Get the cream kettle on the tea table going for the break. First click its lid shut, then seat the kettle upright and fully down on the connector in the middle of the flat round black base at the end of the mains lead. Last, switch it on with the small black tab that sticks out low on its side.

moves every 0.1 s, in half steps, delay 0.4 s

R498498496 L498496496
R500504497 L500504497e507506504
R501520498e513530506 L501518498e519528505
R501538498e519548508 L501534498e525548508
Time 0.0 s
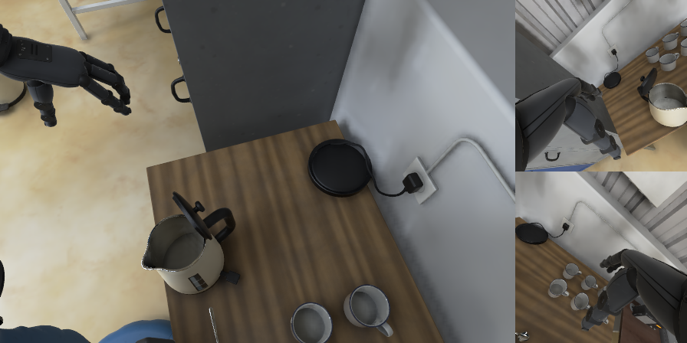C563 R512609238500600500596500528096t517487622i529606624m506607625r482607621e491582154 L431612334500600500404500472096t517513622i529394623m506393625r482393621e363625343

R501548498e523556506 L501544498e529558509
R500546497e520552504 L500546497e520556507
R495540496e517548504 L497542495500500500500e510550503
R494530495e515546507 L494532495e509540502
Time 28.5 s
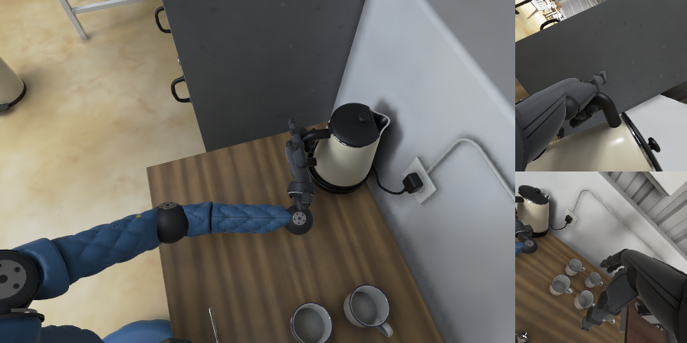C563 R512624238500600500596500528096t517487622i529606623m506607625r482607621e498600156 L537673365569471567570503429000t566404579i524460576m506460566r487462574e448686311

hold
hold
L497488500
L496492502
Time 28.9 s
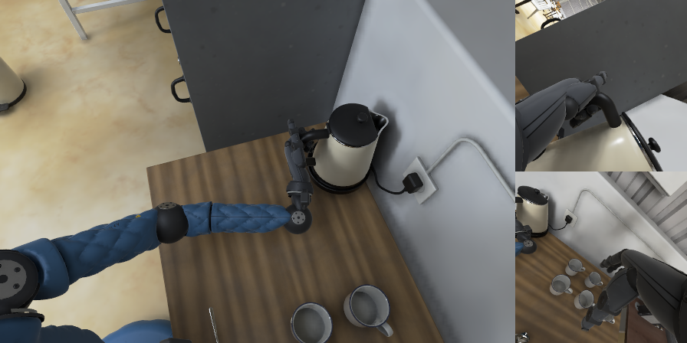C563 R512624238500600500596500528096t517487622i529606623m506607625r482607621e498600156 L537675366569471567570503429000t566404579i524460576m506460566r487462574e447687311

L496494502
L496494502
L499492502498498493500
L500490503497498495500
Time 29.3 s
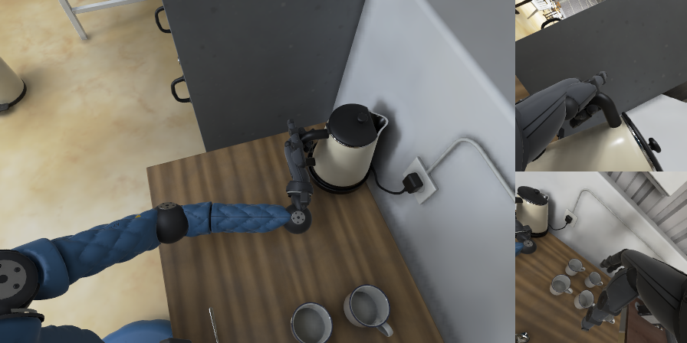C563 R512624238500600500596500528096t517487622i529606623m506607625r482607621e498600156 L537675366569471567570503429000t566404579i524460576m506460566r487462574e447687311

L502488501497500495500
L502490501497500495500
hold
L498490499499498494500
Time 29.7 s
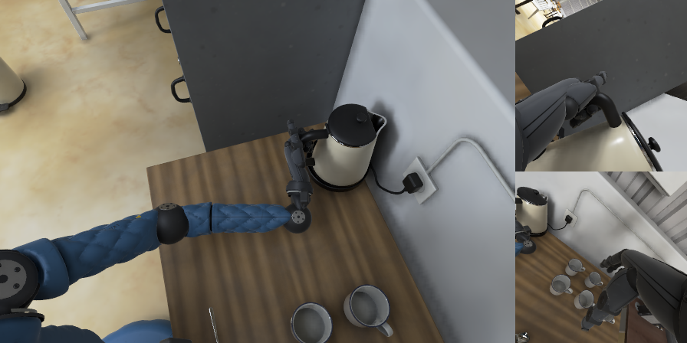C563 R512624238500600500596500528096t517487622i529606623m506607625r482607621e498600156 L537677367569473567570502429000t566404579i524460576m506460566r487462574e448687310

hold
hold
L496488502
L496488507501498496500
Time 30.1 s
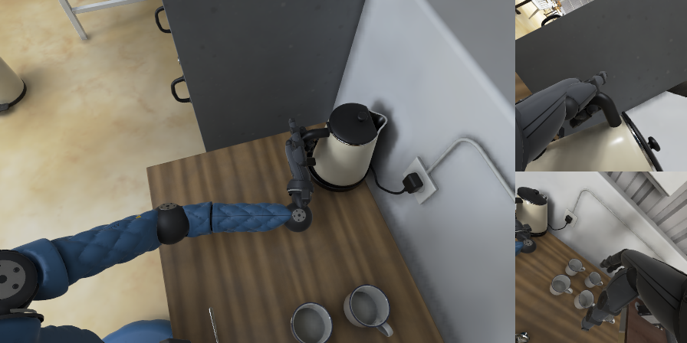C563 R512624238500600500596500528096t517487622i529606623m506607625r482607621e498600156 L538677367569474567570502429000t566404579i524460576m506460566r487462574e448686310

L495488512
L493490512
hold
hold
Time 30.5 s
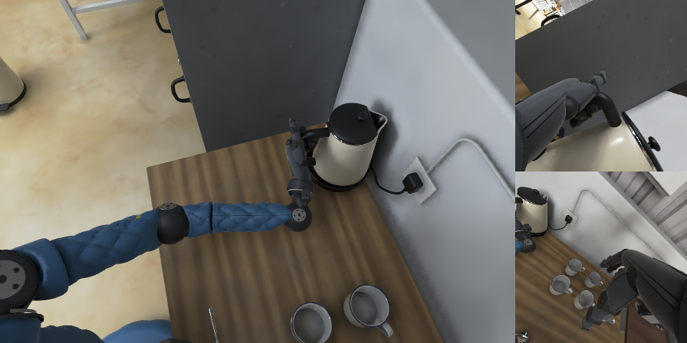C563 R512624238500600500596500528096t517487622i529606623m506607625r482607621e498600156 L538677369569475568570503429000t566404579i524460576m506460566r487462574e448686310

L496490502
hold
hold
Li500501504m500501506r500499506
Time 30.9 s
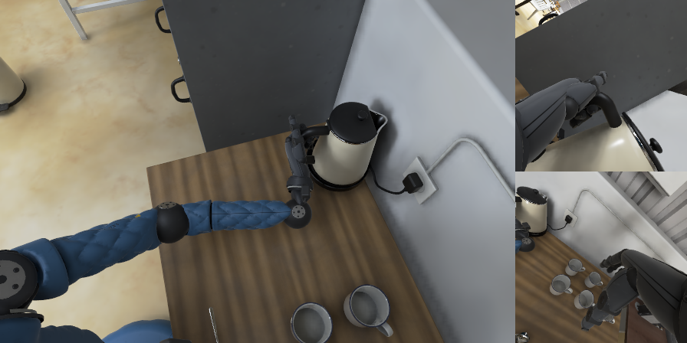C563 R512624238500600500596500528096t517487622i529606623m506607625r482607621e498600156 L538677369570475567570503429000t566404579i524460576m506460566r487462574e448686311

Li500499506m500499509r500497509
Li500496508m500499509r500496509
Li500496508m500498509r500495509
L497492497i500495508m500497509r500495508
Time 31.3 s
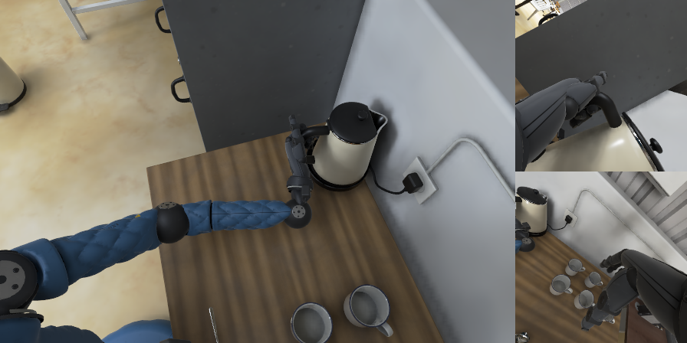C563 R512624238500600500596500528096t517487622i529606623m506607625r482607621e498600156 L538677370570475567570503429000t566404579i524460577m506460567r487462575e448686311

Li500494508m500497509r500494508
Li500494508m500496509r500493508
Li500493508m500495509r499493508
Li500493508m500494509r499492507
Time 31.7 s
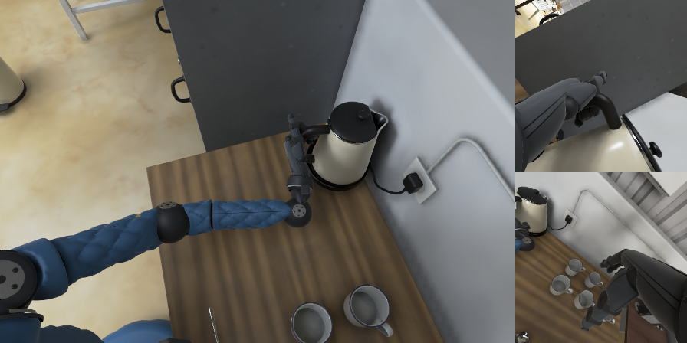C563 R512624238500600500596500528096t517487622i529606623m506607625r482607621e498600156 L537676370569473568571502429000t566404579i524459586m506459580r487456588e448685311

Li501492508m500494508r499491507
Li501492507m500493508r499491506
Li501491507m500492508r499491506
L498502496498500509500t501501500i502482500m500481508r499493498
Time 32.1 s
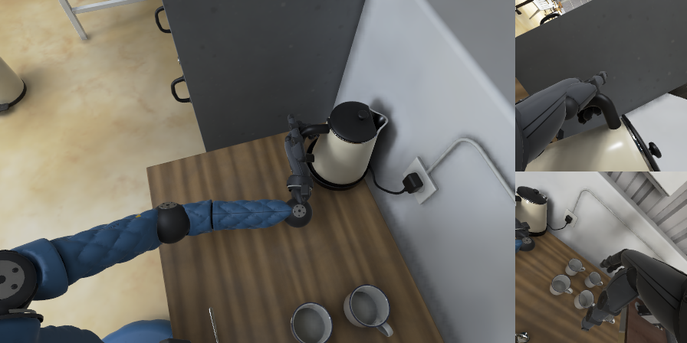C563 R512624238500600500596500528096t517487622i529606623m506607625r482607621e498600156 L537676370568473568571501429000t566404579i524453595m506453591r486448598e449685311

Li503471502m500469512r498482502
Li502478502m500474509
Li501489502
Li500498501
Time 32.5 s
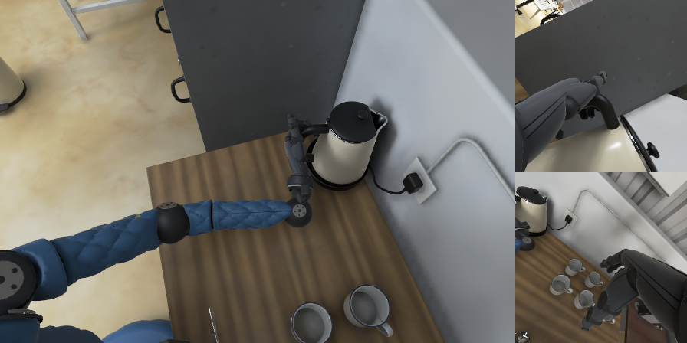C563 R512624238500600500596500528096t517487622i529606623m506607625r482607621e498600156 L538676370569475568571502429000t566404579i525440603m506441602r486437604e448685311

hold
hold
hold
hold
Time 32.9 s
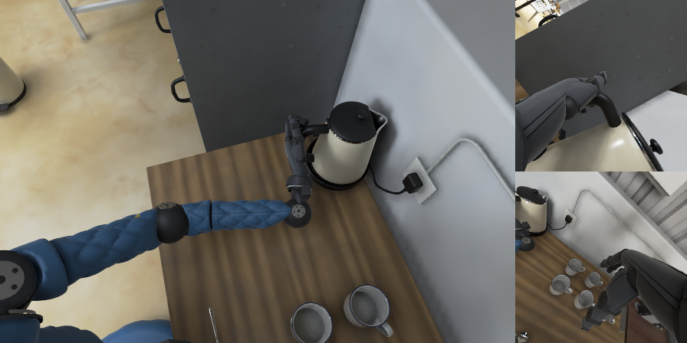C563 R512624238500600500596500528096t517487622i529606623m506607625r482607621e498600156 L538677370569476568571503429000t567405579i527419605m506415611r484421606e448686311

L497500497
L498502499
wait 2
L469492506e475508524
L443490515500502500500e443518546
L440482523493508505500
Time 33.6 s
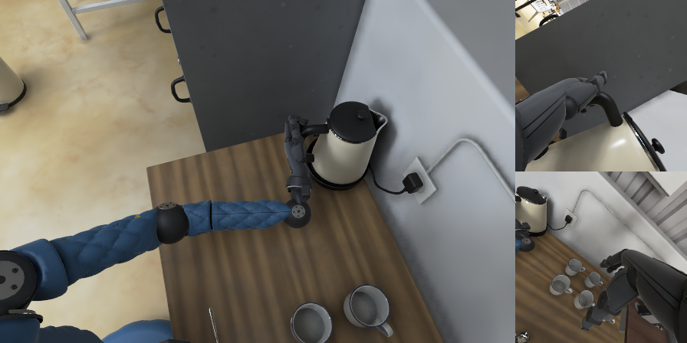C563 R512624238500600500596500528096t517487622i529606623m506607625r482607621e498600156 L538678370569476568571503429000t567405579i527419605m506415611r484421606e448686310

L452474523487516513500
L470470517483522517500
L484470513483524517500
L493470512483524517500
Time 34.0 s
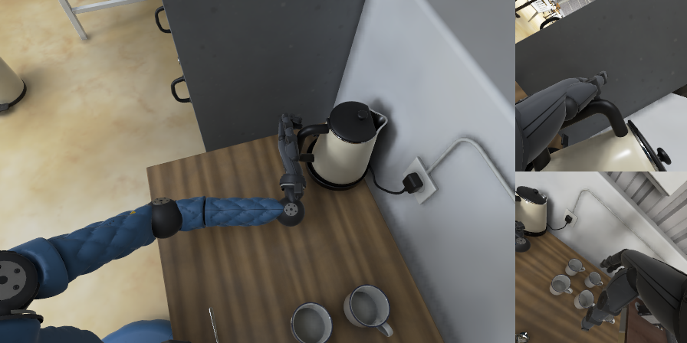C563 R512624238500600500596500528096t517487622i529606623m506607625r482607621e498600156 L529676373571479567569502427000t567405579i527419605m506415611r484421606e437689319

L495472512482524519500
L499474510482524519500
L502474507482524519500e483480520
L505478504484520516500e501510493
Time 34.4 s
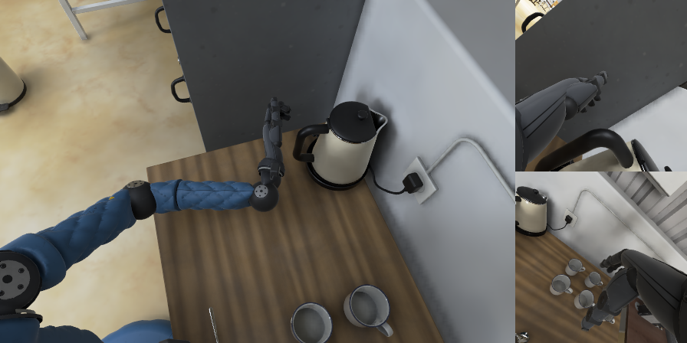C563 R512624238500600500596500528096t517487622i529606623m506607625r482607621e498600156 L525672376582494557557501418000t567405579i527419605m506415611r484421606e425687329

L506480502488516511500e523546460
L506486502489516509500e548568423
L504488508490514512500e574566395
L501494511490512512500e598546379
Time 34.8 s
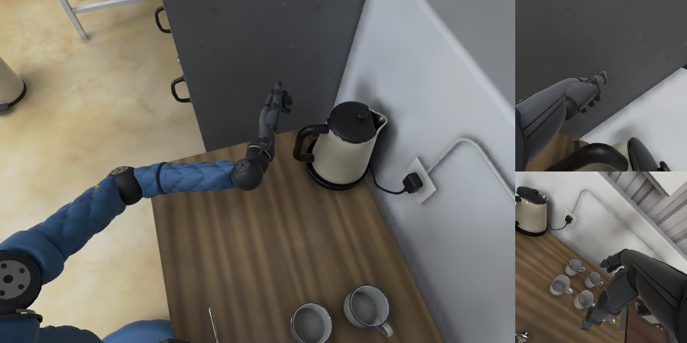C563 R512624238500600500596500528096t517487622i529606623m506607625r482607621e498600156 L526667378591515539540494409000t567405579i527419605m506415611r484421606e420684332

L502500510490512512500e613512373
L508506509486516514500e621470382
L518512507483520517500e611436413
L527524502483522520500e582426454
